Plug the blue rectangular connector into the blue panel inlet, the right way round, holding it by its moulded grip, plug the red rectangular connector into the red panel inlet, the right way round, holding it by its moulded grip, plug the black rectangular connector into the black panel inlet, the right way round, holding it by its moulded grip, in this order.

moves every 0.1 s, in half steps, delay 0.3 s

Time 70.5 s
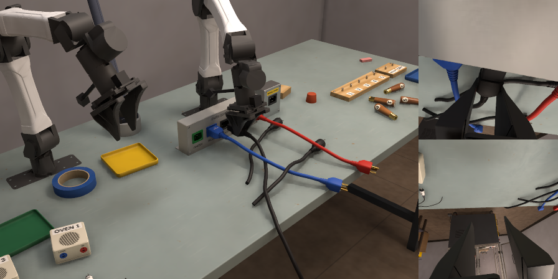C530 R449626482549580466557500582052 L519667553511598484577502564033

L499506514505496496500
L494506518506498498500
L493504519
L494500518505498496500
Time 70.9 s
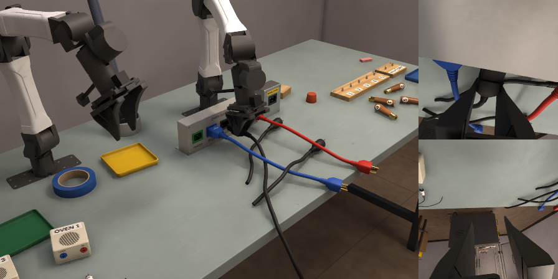C530 R449626482549580466557500582052 L519667553511598483577502564033

L495500515505498496500
L496500514
L501500513
hold
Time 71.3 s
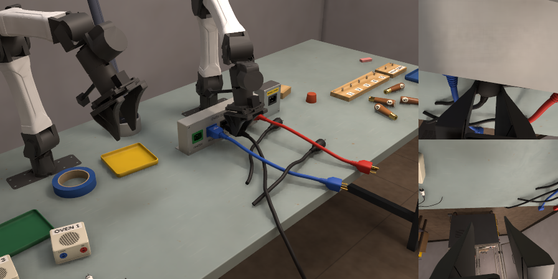C530 R449626482549580466557500582052 L517668555510598484578502563033

hold
hold
hold
hold
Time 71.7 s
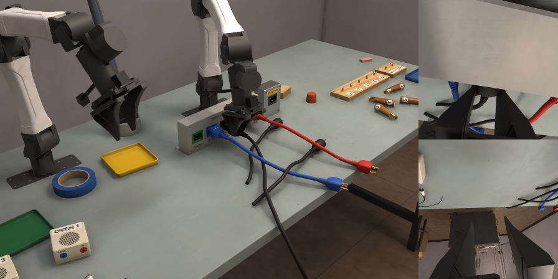C530 R449626482549580466557500582052 L516668555510598484578502563033

hold
hold
hold
hold
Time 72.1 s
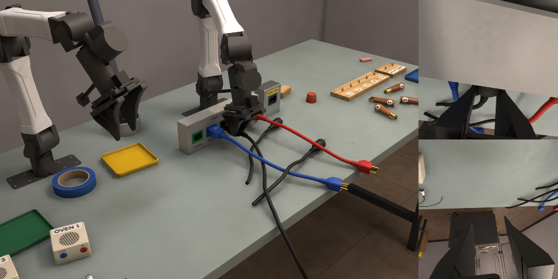C530 R449626482549580466557500582052 L516668555510598484578502563033

hold
hold
L500498516503498497500
L496496522
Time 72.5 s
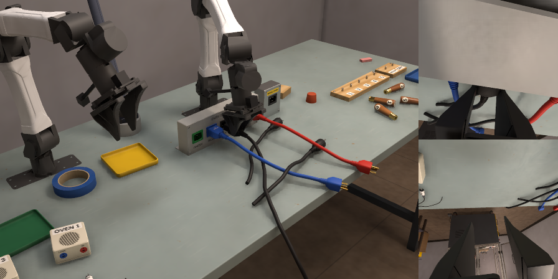C530 R449626482549580466557500582052 L516668555510598484578502563033

L491496529503500497500
L486498533506500498500
L483498541511500501500
L479498550517500504500
L472498562522498510500
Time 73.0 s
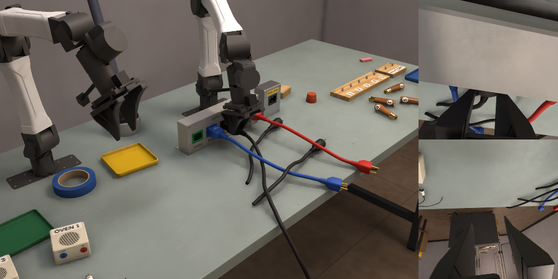C530 R449626482549580466557500582052 L515668557510598483579502562033

L462498575527498516500
L462500591539500517500
L463502607547502518500
L458500608548502519500
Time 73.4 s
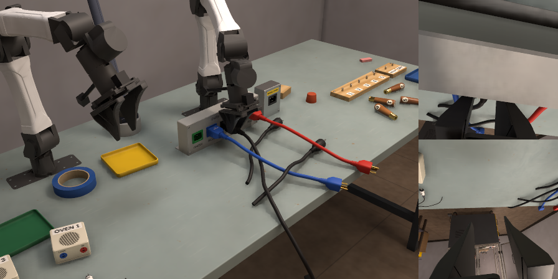C530 R449626482549580466557500582052 L513668559510598484579502562033

L456498602544500520500
L475500566528500510500
L495502531514500501500
L501502523510500499500
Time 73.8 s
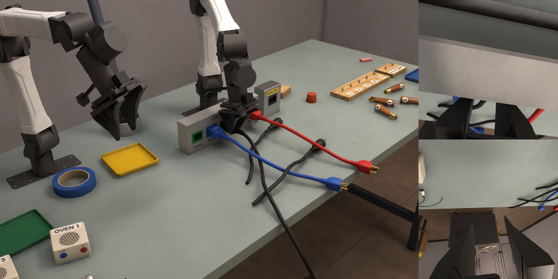C530 R449626482549580466557500582052 L513668559509598484579502562033

hold
L500504524
L497504524
L492504531515500503500
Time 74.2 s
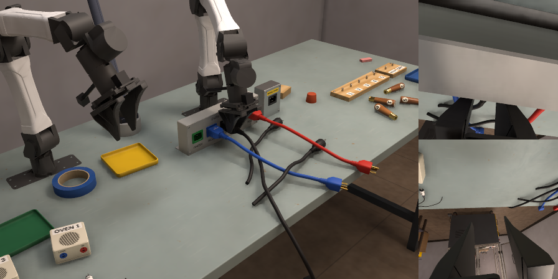C530 R449626482549580466557500582052 L514668559510598484578502562033

L474502565526496509500
L451498609543490519500
L423486662564490531500
L393468715590490546500
L362440762615490562500
L340412792631492574500
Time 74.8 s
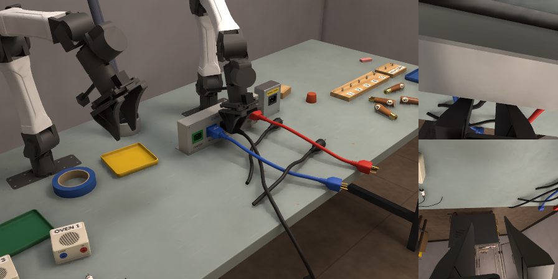C530 R449626482549580466557500582052 L513668559511598483578502563033

L332406791633490580500
L328404787632490584500
R500500500 L500500500500500500500
hold
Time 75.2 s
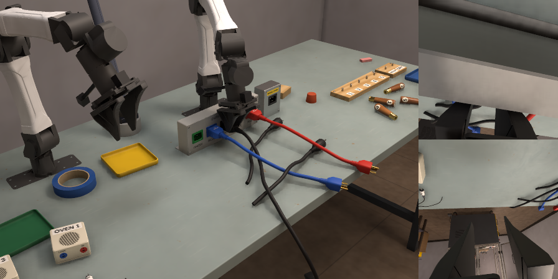C530 R449626482549580466557500582052 L511668563511599487576501565033

L503500500
hold
hold
hold
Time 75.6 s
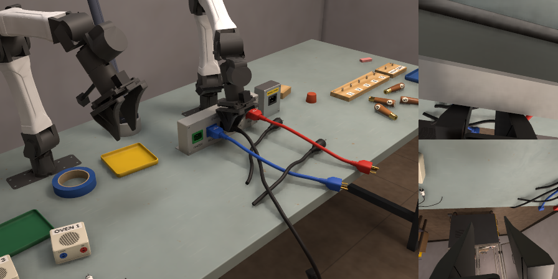C530 R449626483549580466557500582052 L511668562511598486576501565033

hold
hold
L529492457481500487500
L559480404459498474500
